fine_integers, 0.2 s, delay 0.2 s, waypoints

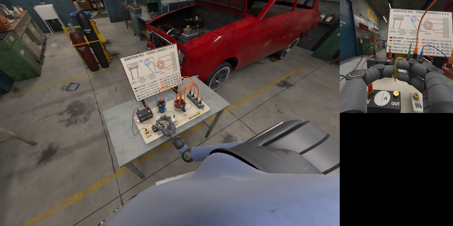R 641 -198 958, 99 14 0, 14 -99 1, 1, tips 0 -14 159, 15 8 160, -15 11 161. Base. Camera 121 -40 1722, 56 -26 -79, -43 -90 0
64072,-19764,95797,-21515,-1535,-21535,95,0,-1363,15924,1517,825,16035,-1517,1138,16086,0,0,0

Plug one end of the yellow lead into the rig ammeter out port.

64864,-20164,95383,-21573,-1542,-21472,0,0,288,14821,1517,-452,15236,-1517,-277,15277,0,-42,-3
